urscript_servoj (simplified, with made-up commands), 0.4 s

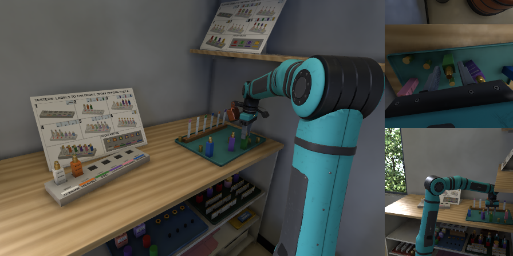R joints 22 7 100 0 73 -54, 666 -251 82, 0 0 -100, -53 85 0, 42. Camera -93 339 488, 86 -34 -38, -35 -94 5
servoj([0.3925, 0.1180, 1.7479, -0.0003, 1.2760, -0.9479])
rq_move(158)

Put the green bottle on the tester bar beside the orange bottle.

servoj([0.3939, 0.1198, 1.7691, 0.0044, 1.2467, -0.9475])
rq_move(176)
